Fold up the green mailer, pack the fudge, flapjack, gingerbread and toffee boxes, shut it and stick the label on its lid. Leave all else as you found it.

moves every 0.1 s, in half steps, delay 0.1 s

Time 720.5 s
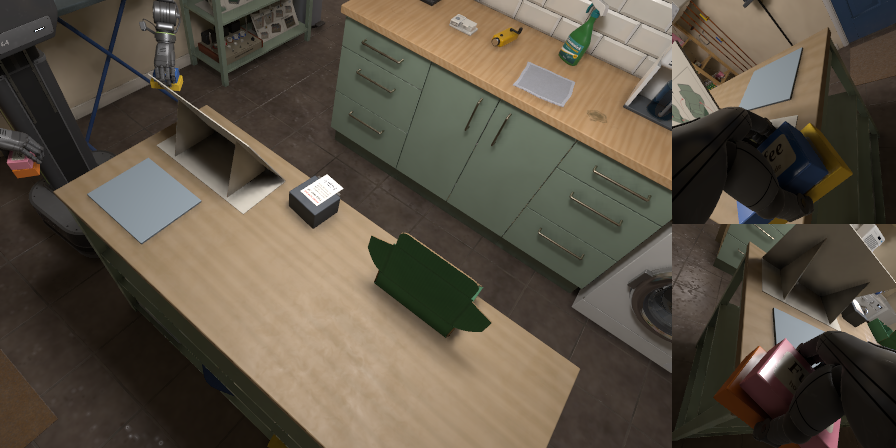C554 R313735462500600500595500533049t513506605i517568605m504568605r490568602l477574592e218678457 L385736563500600500501500600050t513493605i517430605m503430605r490429603l477434592e368676656

B499523481
B499519485
B499514488
B500509492
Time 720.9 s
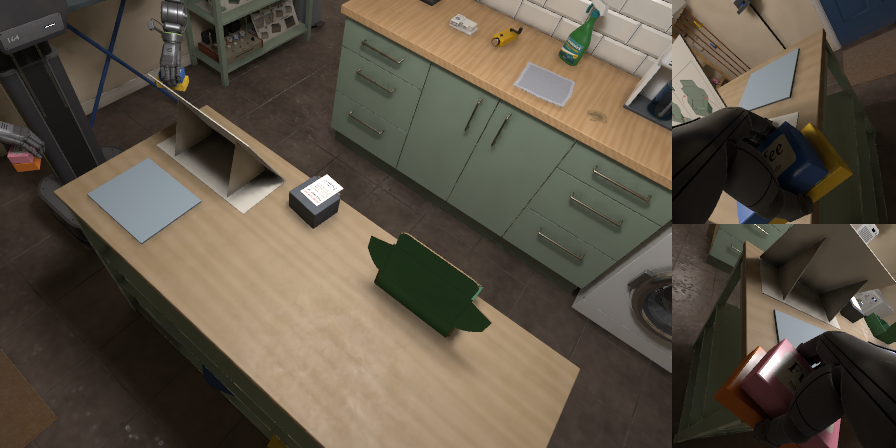C554 R312735467500600499596500528049t513506605i517568605m504568605r490568602l477574592e217678466 L388736564500600500506500600050t513493605i517430605m503430605r490429603l477434592e376676658

B500505496
B500503498
B499504497
B499507494
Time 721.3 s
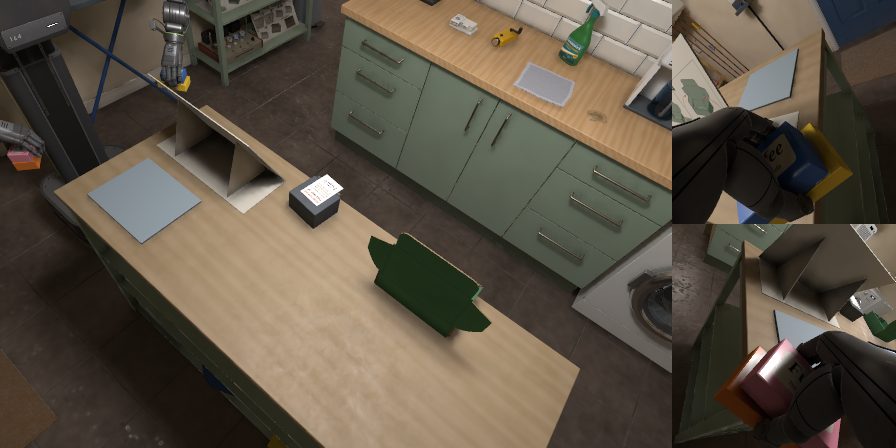C554 R311736467500600500596500527049t513506605i517568605m504568605r490568602l477574592e217678468 L389736564500600500507500600050t513493605i517430605m503430605r490429603l477434592e377676658

B499512491
Rt501522497i501488498m499493498 B499516487
B498520484
B498524481
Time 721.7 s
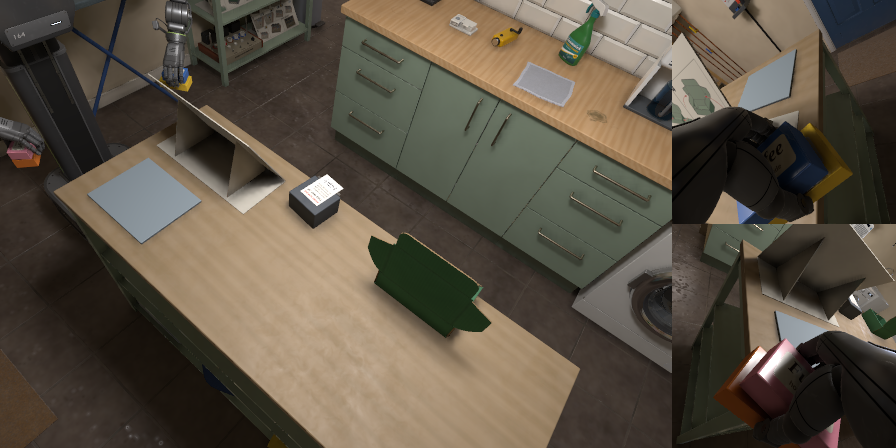C554 R310735471500600500597500523049t513506605i518567605m503568605r490568602l477574592e216678475 L392736565500600500511500599050t513493605i517430605m503430605r490429603l477434592e383676659

B498529478
B497533474
B497536471
B497540469
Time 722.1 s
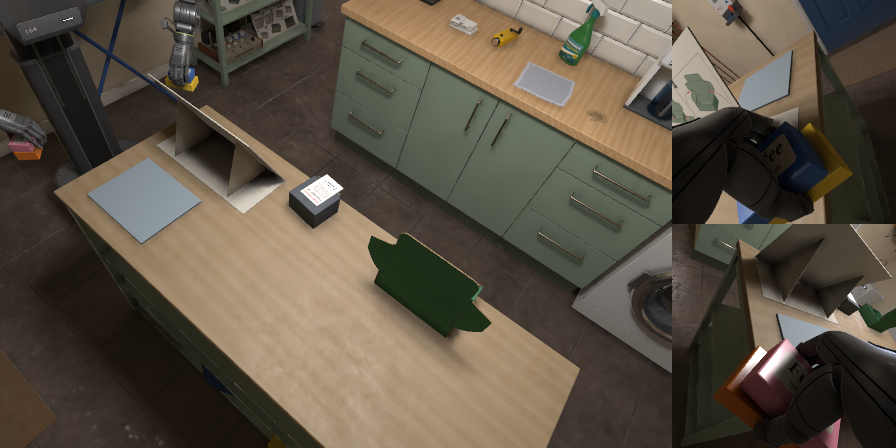C554 R309735479500600500599500516049t513505604i518567605m503568605r490568603l477574592e215678490 L397736566500600500518500598050t513493605i517430605m503430605r490429603l477434592e396676661

B497543466
B497546463
B497550461
B497553458
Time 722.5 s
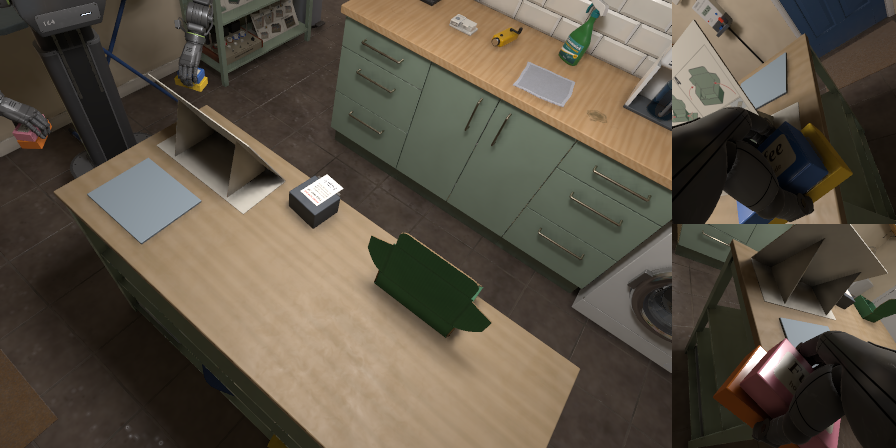C554 R308735490500600500600500505049t513505604i518567605m503567605r490568603l477574592e217678512 L405736568500600500529500596050t513493605i517430605m503430605r490429603l477434592e415676662

B497556456
B497559454
B496561452
B496563450
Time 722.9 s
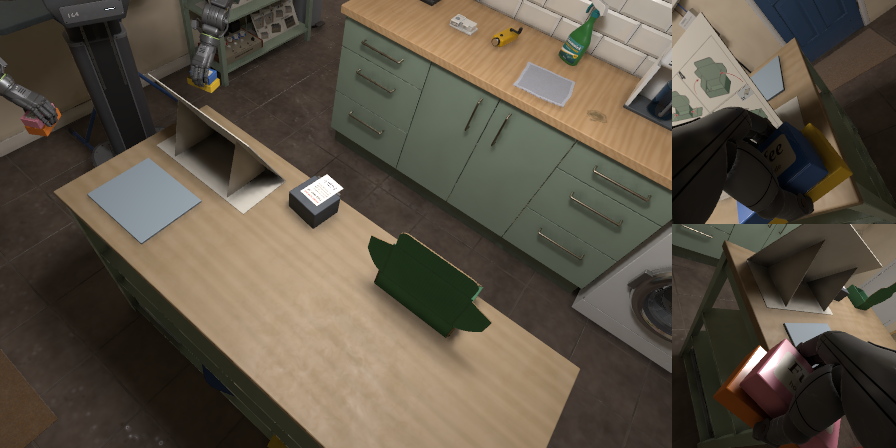C554 R309735505500600500600500491049t513505604i518567605m503567605r490568603l477574592e221678539 L416736568500600500542500591050t513493605i517430605m503430605r490429603l477434592e438675660

B497566448
B497568447
B496569446
B496570444
